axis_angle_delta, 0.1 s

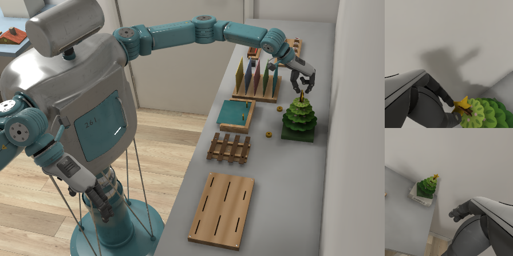R 496 -334 391, 0 0 -100, 100 0 0, 96, tips 15 -12 123, 21 106 124, 4 106 125. L 615 548 186, 6 1 -100, -91 -42 -6, 6, tips 15 -32 124, 15 -62 125, 6 -43 74. Base. Camera 1097 -653 1133, -49 57 -66, 80 59 -8

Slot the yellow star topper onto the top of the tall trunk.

left position: 0.2 0.1 0.0; thumb: 0.0 0.0 0.0; index: 0.0 -0.1 0.0; middle: 0.0 0.0 0.0
base: 0.0 0.0 0.0
